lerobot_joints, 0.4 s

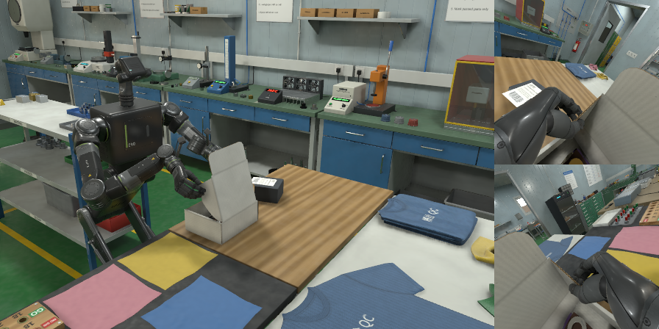R joints 59 25 -56 109 -2 -92 135, 610 -99 1017, 77 41 -49, 47 -88 0, 1, tips 16 40 124, 21 57 125, 4 55 125, -12 53 121, -28 53 110. L joints 53 19 -50 110 -12 -100 131, 597 113 1018, 82 -30 -48, -35 -94 0, 2, tips 17 -39 124, 22 -58 127, 5 -55 125, -12 -51 121, -27 -51 109. Torso joints 267. Base. Camera 1637 -1045 1659, -61 71 -36, 76 65 1
{"right_j1.pos": 58.9, "right_j2.pos": 24.6, "right_j3.pos": -56.0, "right_j4.pos": 108.7, "right_j5.pos": -2.3, "right_j6.pos": -91.9, "right_j7.pos": 135.3, "right_grip.pos": 1, "right_thumb_x.pos": 16.1, "right_thumb_y.pos": 39.9, "right_thumb_z.pos": 123.8, "right_index_x.pos": 20.9, "right_index_y.pos": 56.9, "right_index_z.pos": 125.4, "right_middle_x.pos": 4.0, "right_middle_y.pos": 55.1, "right_middle_z.pos": 125.3, "right_ring_x.pos": -12.0, "right_ring_y.pos": 52.9, "right_ring_z.pos": 121.3, "right_little_x.pos": -27.5, "right_little_y.pos": 52.9, "right_little_z.pos": 109.5, "left_j1.pos": 53.3, "left_j2.pos": 18.6, "left_j3.pos": -49.7, "left_j4.pos": 109.6, "left_j5.pos": -12.5, "left_j6.pos": -100.1, "left_j7.pos": 131.4, "left_grip.pos": 2, "left_thumb_x.pos": 16.7, "left_thumb_y.pos": -39.5, "left_thumb_z.pos": 123.9, "left_index_x.pos": 22.2, "left_index_y.pos": -58.0, "left_index_z.pos": 127.1, "left_middle_x.pos": 4.5, "left_middle_y.pos": -54.5, "left_middle_z.pos": 125.2, "left_ring_x.pos": -12.4, "left_ring_y.pos": -50.8, "left_ring_z.pos": 120.8, "left_little_x.pos": -27.3, "left_little_y.pos": -50.8, "left_little_z.pos": 108.9, "t1.pos": 267.2, "forward.pos": 0.0, "left.pos": 0.0, "turn_left.pos": 0.0}

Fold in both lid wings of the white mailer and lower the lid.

{"right_j1.pos": 58.4, "right_j2.pos": 23.9, "right_j3.pos": -56.6, "right_j4.pos": 108.9, "right_j5.pos": -2.9, "right_j6.pos": -93.2, "right_j7.pos": 135.5, "right_grip.pos": 1, "right_thumb_x.pos": 17.3, "right_thumb_y.pos": 46.3, "right_thumb_z.pos": 121.1, "right_index_x.pos": 20.4, "right_index_y.pos": 49.5, "right_index_z.pos": 123.0, "right_middle_x.pos": 4.0, "right_middle_y.pos": 56.1, "right_middle_z.pos": 125.3, "right_ring_x.pos": -12.0, "right_ring_y.pos": 52.7, "right_ring_z.pos": 121.2, "right_little_x.pos": -27.5, "right_little_y.pos": 52.9, "right_little_z.pos": 109.5, "left_j1.pos": 53.1, "left_j2.pos": 18.1, "left_j3.pos": -50.8, "left_j4.pos": 109.7, "left_j5.pos": -12.5, "left_j6.pos": -101.2, "left_j7.pos": 132.0, "left_grip.pos": 0, "left_thumb_x.pos": 15.7, "left_thumb_y.pos": -45.4, "left_thumb_z.pos": 122.0, "left_index_x.pos": 20.8, "left_index_y.pos": -48.7, "left_index_z.pos": 124.3, "left_middle_x.pos": 3.8, "left_middle_y.pos": -51.2, "left_middle_z.pos": 123.3, "left_ring_x.pos": -12.6, "left_ring_y.pos": -49.8, "left_ring_z.pos": 121.6, "left_little_x.pos": -27.2, "left_little_y.pos": -50.8, "left_little_z.pos": 108.9, "t1.pos": 266.4, "forward.pos": 0.0, "left.pos": -0.1, "turn_left.pos": 0.0}
